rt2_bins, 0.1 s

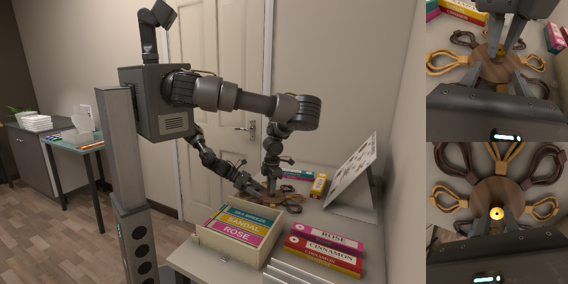R 441 -296 889, 0 0 -100, -39 -92 0, 28. L 412 -257 871, 50 -75 -44, -83 -55 0, 66. Base. Camera -301 -943 1423, 53 79 -30, 82 -56 -4

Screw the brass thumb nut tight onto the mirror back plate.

0 128 127 128 128 128 85 213 128 128 128 128 128 128 102 128 128 128
